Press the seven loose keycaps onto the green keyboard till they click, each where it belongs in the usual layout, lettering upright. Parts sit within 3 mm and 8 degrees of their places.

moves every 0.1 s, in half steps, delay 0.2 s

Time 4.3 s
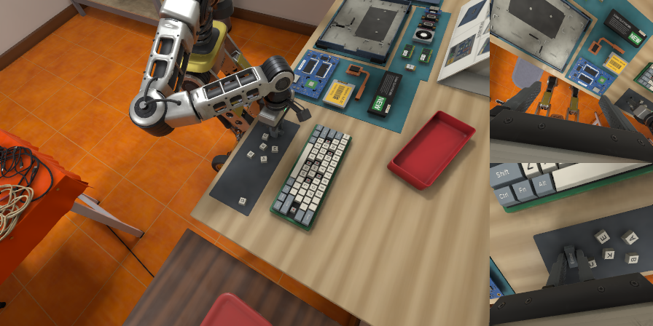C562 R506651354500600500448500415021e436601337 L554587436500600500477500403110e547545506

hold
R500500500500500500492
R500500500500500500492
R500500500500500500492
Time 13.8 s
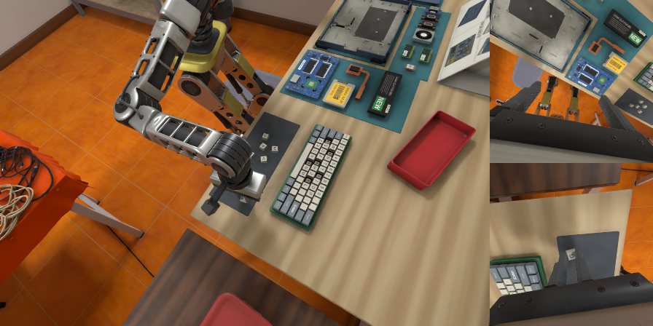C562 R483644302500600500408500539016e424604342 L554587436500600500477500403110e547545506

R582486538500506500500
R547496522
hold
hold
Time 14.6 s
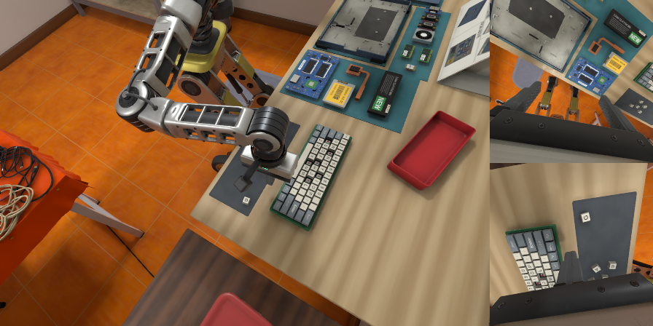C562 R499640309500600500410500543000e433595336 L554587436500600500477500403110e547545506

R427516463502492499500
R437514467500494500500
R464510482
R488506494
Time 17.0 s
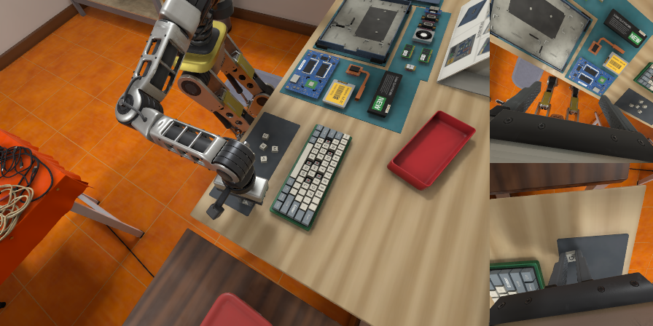C562 R483651301500600500407500537016e425605342 L554587436500600500477500403110e547545506

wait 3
R500488500
R503470500
R516458508500502500500
R535456516500504500500
R559464528500504500500
R579474538500506500500
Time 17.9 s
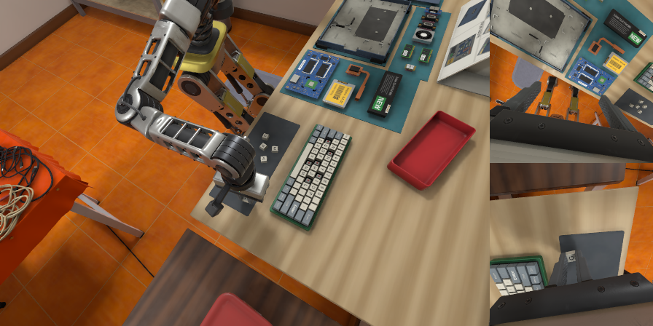C562 R484645301500600500408500538016e426603341 L554587436500600500477500403110e547545506

R596486548500508500500
R607494552502510499500
R610500552502510499500
R606502550500510497500e594374484
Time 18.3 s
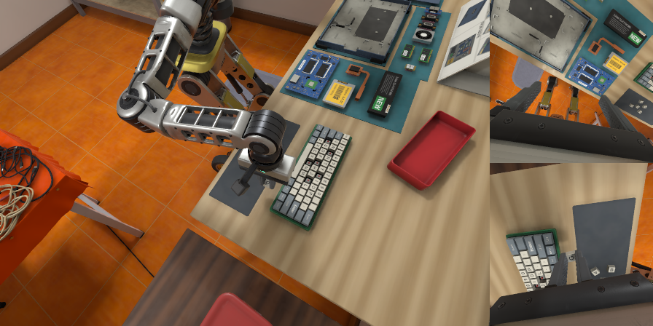C562 R500640309499600500409500542016e434594336 L554587436500600500477500403110e547545506

R594504544500510497500e594402499
R580506540e585438506
R559506528500504497500e563466507
R538506517
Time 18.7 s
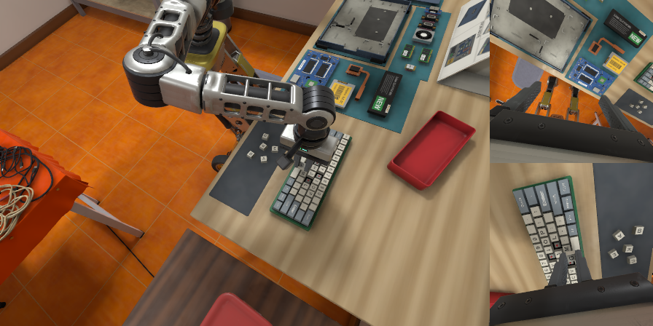C562 R522640320499600500413499549016e453569332 L554587436500600500477500403110e547545506

R519504508502502499500
R507504502
hold
hold
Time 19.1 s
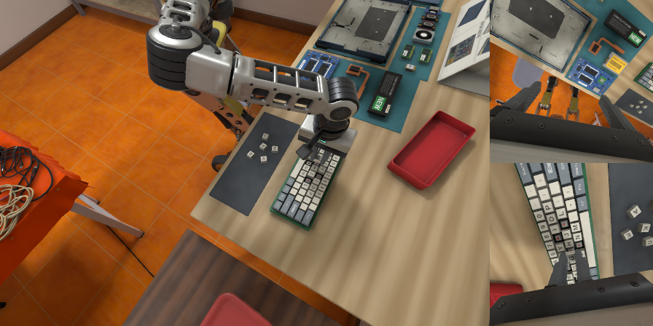C562 R531641324500600500414500551016e463564333 L554587436500600500477500403110e547545506

hold
R497510500
R497516500
R499518498
R500512500
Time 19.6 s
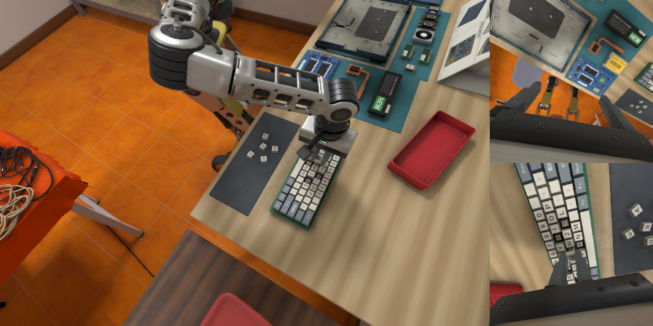C562 R531642324500600500414500551016e463564333 L554587436500600500477500403110e547545506

R500508500
R500506500499500498510
R500502500500500500505
R500500500500500500500
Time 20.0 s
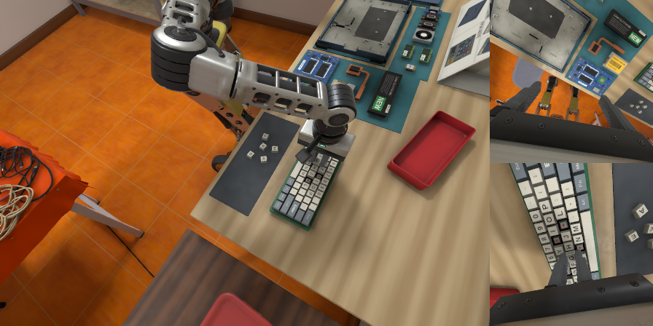C562 R531645324500600500414500551016e464565333 L554587436500600500477500403110e547545506

hold
hold
hold
R500494500
R500490500500500500479
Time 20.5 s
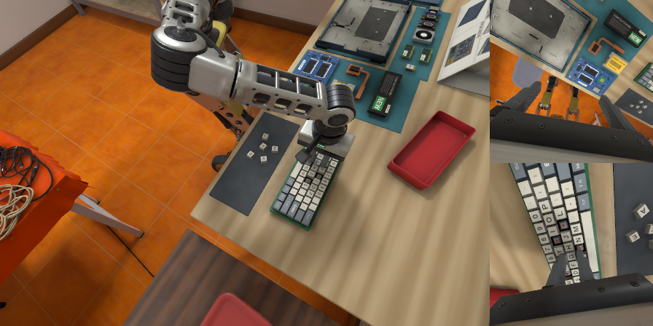C562 R531645324500600500414500551021e464565333 L554587436500600500477500403110e547545506

R501492502
hold
hold
hold
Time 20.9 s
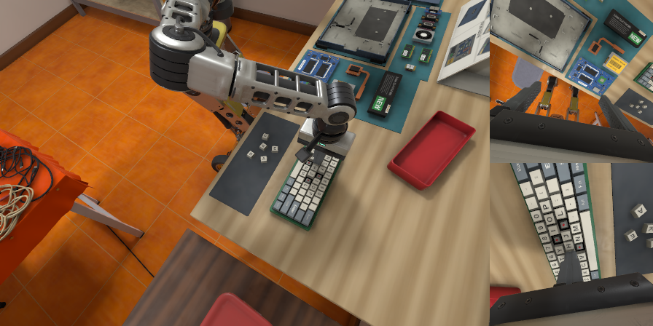C562 R531644324500600500414500551000e464565333 L554587436500600500477500403110e547545506

R500506500
R499514498
R499520498
R500520500
hold
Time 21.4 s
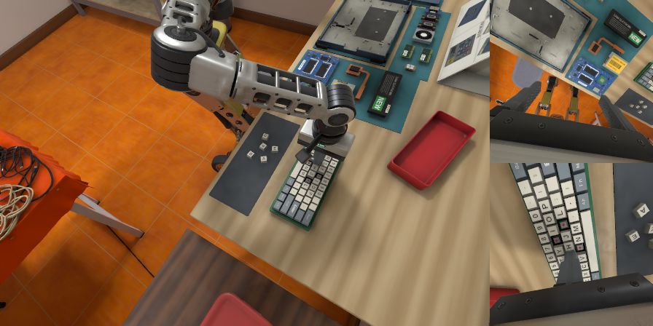C562 R531645324500600500414500551000e464565333 L554587436500600500477500403110e547545506

R499520498
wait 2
R499502498
R496484501501500502524
R486476511500498500500
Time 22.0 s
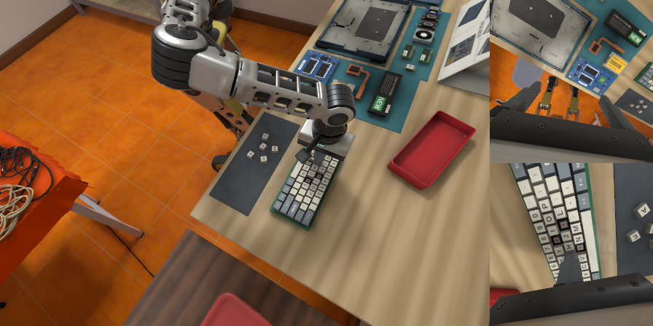C562 R531645324500600500414500551000e465565333 L553587436500600500477500403110e547545506

R469476526
R444484542500496500500
R425490557501492502500
R412498569501490502500
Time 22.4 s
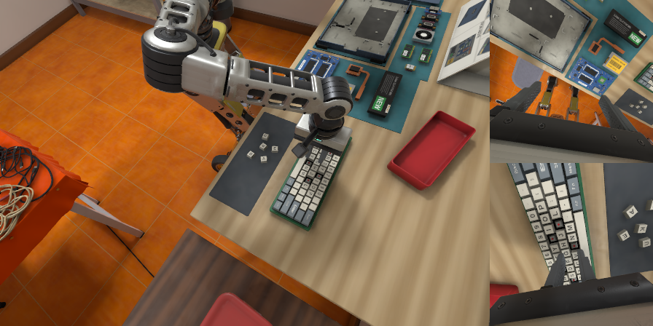C562 R528642327500600500413500550024e459565333 L554587436500600500477500403110e547545506

R407504576500490500500e402650519
R415510570500492500500e423628534
R424510555500494503500
R447508540
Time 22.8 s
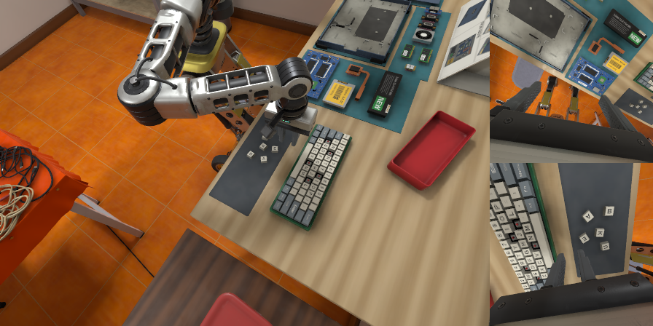C562 R511640341501600500410501544024e438589334 L554587436500600500477500403110e547545506

R467510525
R482508513501498502500
R494506505
hold
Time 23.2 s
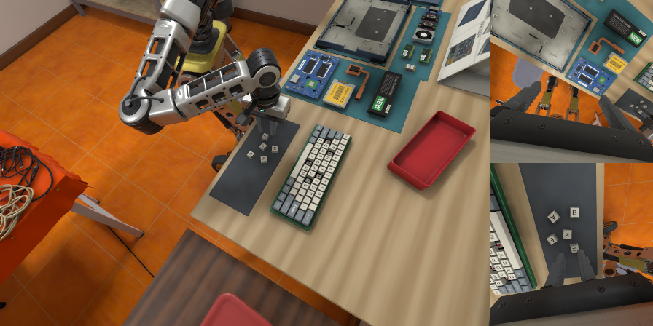C562 R499642350501600500409501542024e429603340 L554587436500600500477500403110e547545506

hold
hold
R499520498
R499536498
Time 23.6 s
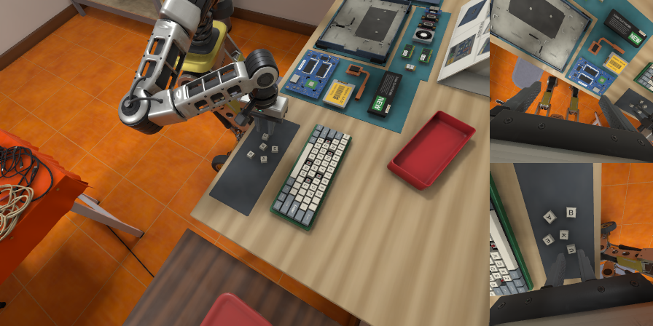C562 R498643350500600500409500541024e428604341 L554587436500600500477500403110e547545506

R499536498
R499526498500500500497
R500516500
R500508500
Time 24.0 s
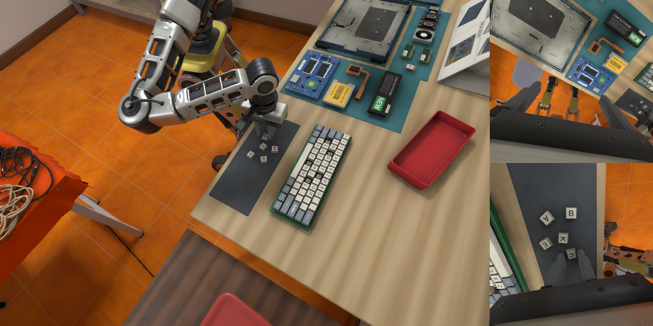C562 R498649350500600500409500541024e427604341 L554587436500600500477500403110e547545506

R500504500
hold
hold
R500500500500500500494
